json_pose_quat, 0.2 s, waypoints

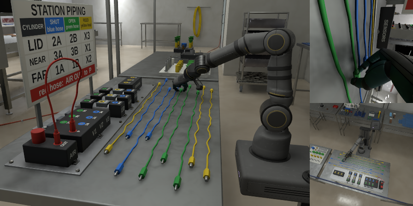R 439 -261 5, -3 -69 -72, 100 1 -5, 9, tips 13 24 105, 13 54 105, 5 37 62. Base. Camera 302 1010 357, 19 -93 -31, -98 -20 0
{"arm": {"position": [0.439, -0.261, 0.005], "rotation": [0.249, 0.648, 0.664, -0.278], "gripper": 0.009, "thumb": [0.013, 0.024, 0.105], "index": [0.013, 0.054, 0.105], "middle": [0.005, 0.037, 0.062]}, "base": [0.000, 0.000, 0.000]}

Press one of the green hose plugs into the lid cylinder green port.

{"arm": {"position": [0.438, -0.263, 0.001], "rotation": [0.245, 0.649, 0.663, -0.282], "gripper": 0.010, "index": [0.013, 0.057, 0.106]}}
